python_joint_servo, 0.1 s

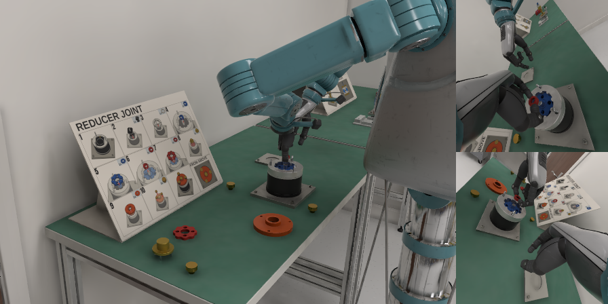R joints 92 14 -145 71 7 19 84, 491 -80 104, 0 0 -100, 25 97 0, 10, tips 16 29 124, 15 65 126, 7 43 74. L joints 59 38 -94 105 35 -41 37, 410 69 107, 1 -2 -100, -67 74 -2, 8, tips 18 -30 106, 18 -62 108, 6 -44 66. Torso joints 469. Base. Camera -364 1022 589, 68 -64 -36, -68 -73 3
right.servo_j([1.612, 0.242, -2.539, 1.241, 0.129, 0.329, 1.466])
right.gripper.move(0.010)
right.move_thumb(0.016, 0.029, 0.124)
right.move_index(0.015, 0.065, 0.126)
right.move_middle(0.007, 0.043, 0.074)
left.servo_j([1.036, 0.666, -1.645, 1.830, 0.615, -0.707, 0.654])
left.gripper.move(0.008)
left.move_thumb(0.018, -0.030, 0.106)
left.move_index(0.018, -0.062, 0.108)
left.move_middle(0.006, -0.044, 0.066)
torso.move(0.469)
base.move(0.000, 0.000, 0.000)

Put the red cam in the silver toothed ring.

right.gripper.move(0.011)
right.move_thumb(0.016, 0.028, 0.124)
right.move_index(0.015, 0.065, 0.125)
left.servo_j([1.012, 0.649, -1.644, 1.793, 0.594, -0.685, 0.654])
left.gripper.move(0.005)
left.move_thumb(0.017, -0.031, 0.105)
left.move_index(0.019, -0.058, 0.106)
left.move_middle(0.006, -0.044, 0.067)
